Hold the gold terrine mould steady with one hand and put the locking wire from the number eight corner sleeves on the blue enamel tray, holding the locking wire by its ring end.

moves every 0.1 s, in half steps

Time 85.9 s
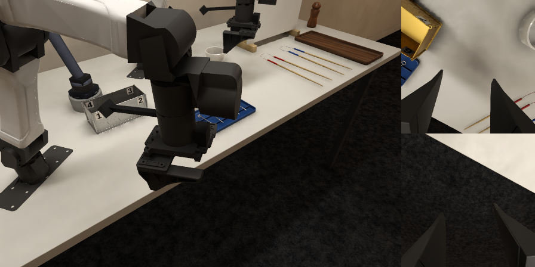C540 R484595334498600501528500596075 L525594477497600500528500596075

R500500500500500500460 L500500500500500500460
R496498515497500500460 L498500497500496500500
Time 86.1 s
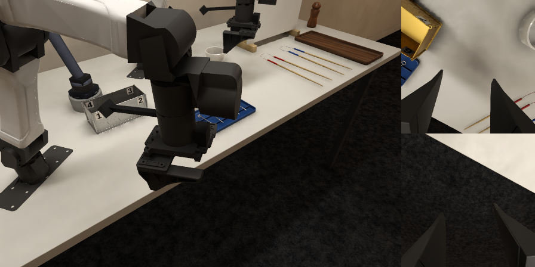C540 R484595335498600501528500596065 L525594477497600500528500596075

R493494538492498499460 L491498492498488501500
R489488568484496495477 L483498488497478500500
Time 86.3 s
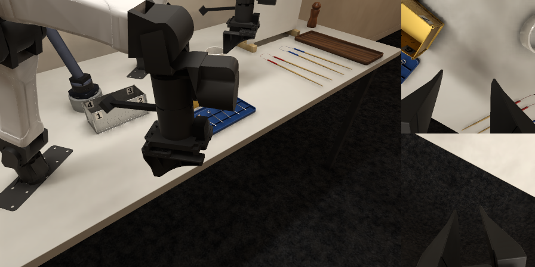C540 R484595337498600499528502596035 L525594476497600500525501597075

R486482598476494491500 L476496481497470500500
R484480615475494486500 L470494477496466501500
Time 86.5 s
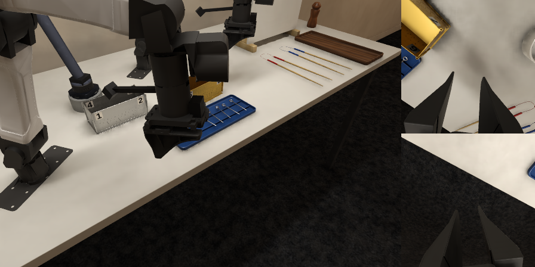C540 R483594346501600491526508596031 L523594475497600499515501599043

R483482618477494482500 L472494476496464501500
R481486614479492478500 L472494476496464501500
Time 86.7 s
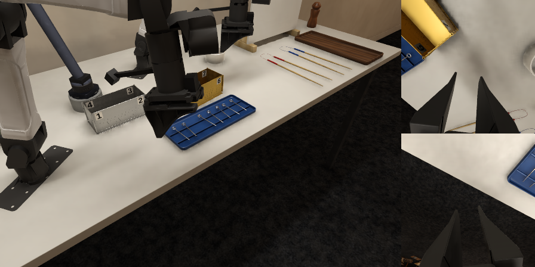C540 R481592361510598482524516596031 L519593472497600497500503600035

R479490616479492476500 L471496474497464502500
R480492617484492475500 L471498474495466504500
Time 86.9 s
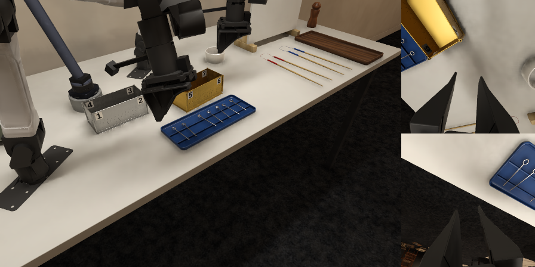C540 R480591373519595476522520596031 L516593469496600495488504599035

R482494619488492471500 L471498474496466505500
R482498619492492469500 L471500474496464505500
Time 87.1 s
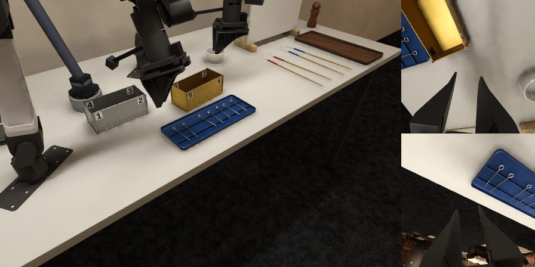C540 R479591385529592474521521596031 L514593467495600494476505597035

R482500616494494469500 L471500474496464505500
R483504618499496468500 L468502474498464507500
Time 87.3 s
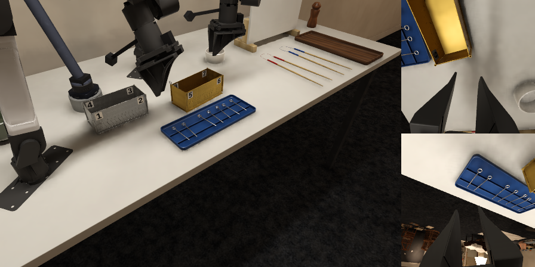C540 R477591397540588473521519596031 L511594465494599492464505593035

R483508620502498469500 L470504473498466507500
R483510620503498468500 L470506473498466507500
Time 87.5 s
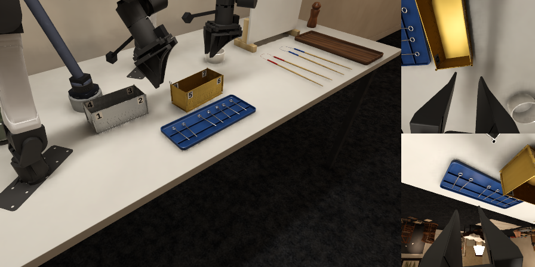C540 R475592408549583475522516596031 L508594462492599491453505588035

R484510622508500467500 L468506474499466508500
R486512611510502470500 L469506476499468508500
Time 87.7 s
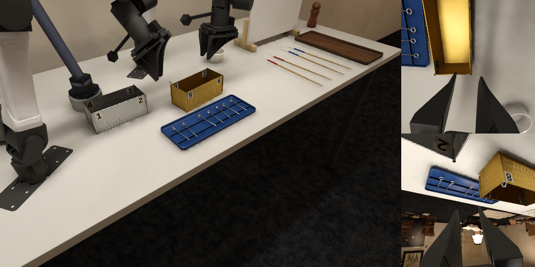C540 R474593417556579476523512597031 L505595460491599490445504584035

R487512602511504474500 L473506478500470507500
R489510586509502478500 L477506480500476507500
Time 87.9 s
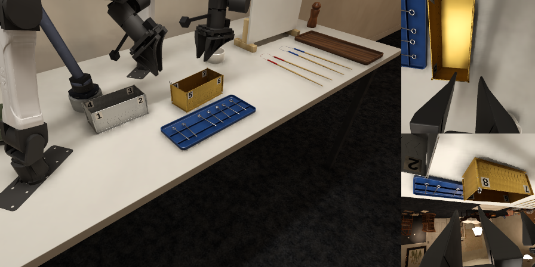C540 R473594430565573479526505597031 L502596458489599489435501576035

R492508563507502482500 L482504483499482506500
R494506539506502488500 L487502490500488503500
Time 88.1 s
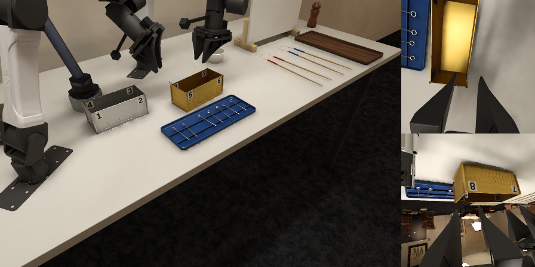C540 R472595435569570480526501596031 L501596456487599488431500572035

R497504520
hold
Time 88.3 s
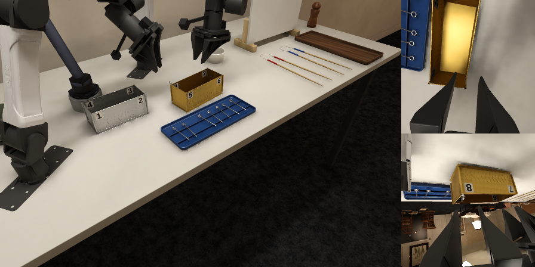C540 R472595437569570481527500596031 L500596456488599488430500571035

hold
R503502500499500498492 L499502498
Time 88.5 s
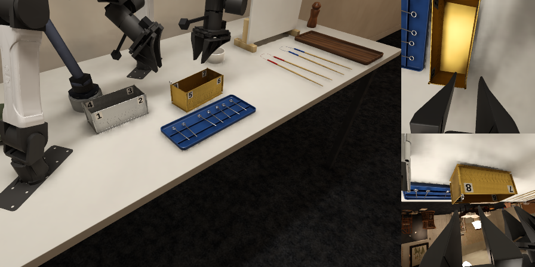C540 R472595436569570481527500596027 L500596456487599488430500571035

R509504498498500491500 L499512498500498500500
R514508495495500484500 L498524497501496502500
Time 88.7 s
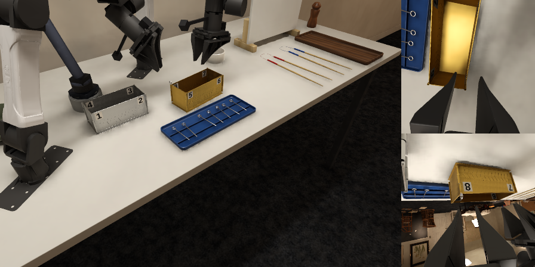C540 R473595437572567481527499596023 L500598456487599488429499571035

R518514487493502478500 L498536497
R519512486492502476500 L498546497501498502500
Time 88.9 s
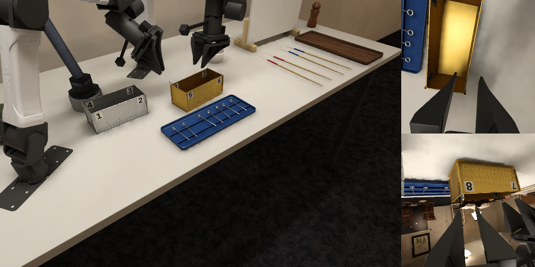C540 R475597435577561478527500596023 L500601456487599488429499570035

R519510486493502478500 L497554500501496502500
R520506487494502479500 L497554500502496503500
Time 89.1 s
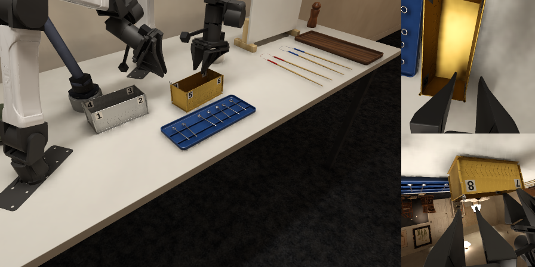C540 R476598434580556477528500596023 L500605456487599488428499569035

R514506489496502481500 L494546499
R508504491496502485500 L497536500
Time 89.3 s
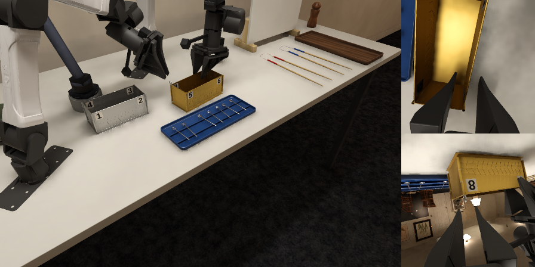C540 R478599433584549475528500596023 L500611455486598489427498569035

L497522500
hold
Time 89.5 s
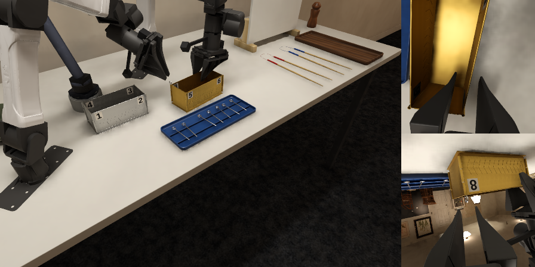C540 R479600433584547475529500596023 L500612455487598489427498569035

hold
L498504501
R502498499 L498504501503498500465
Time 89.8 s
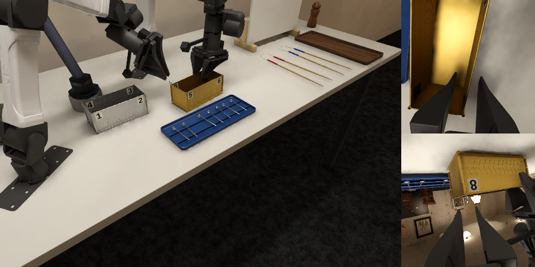C540 R479600433584548475529500596023 L500612455487598489427498569035

R508506497500500500500
R513516498500498500500
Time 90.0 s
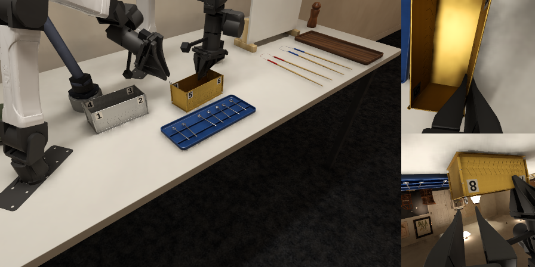C540 R479601433584548475529500596023 L500612455487599490427497568001

R516520495498498501500 L498504501501500502500
R515520494
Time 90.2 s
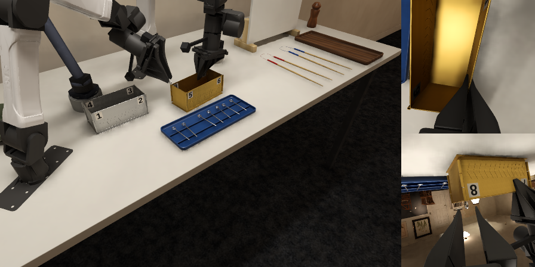C540 R481602432584548475528501596023 L500612456487599490427497568001

R511516494 L497506500
R505516496 L498508501
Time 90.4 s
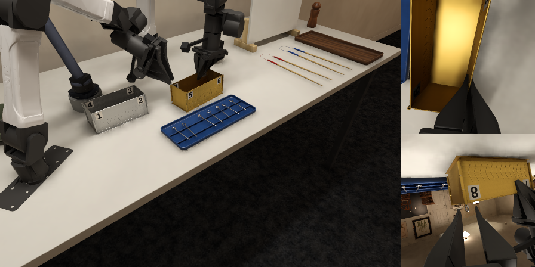C540 R482603432584548475528500596023 L500612455487599489427497568001

L498508501
hold
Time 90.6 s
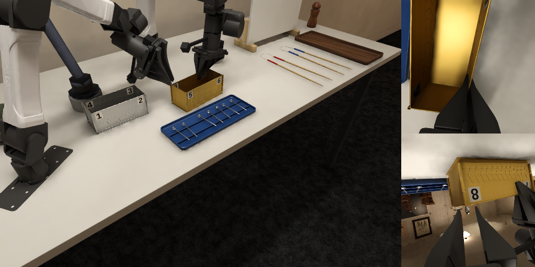C540 R482604432584548475528500596023 L500612455487599489427497568001

hold
R502510499498500501478
R502512499
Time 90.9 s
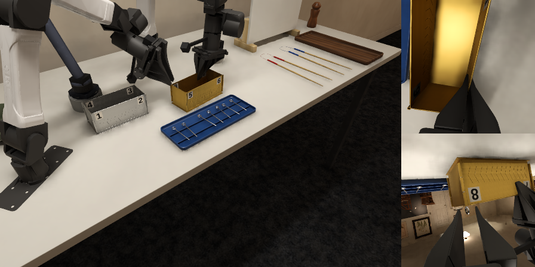C540 R482604432584547475528500596021 L500612455487599489427497568001

R500510497
hold
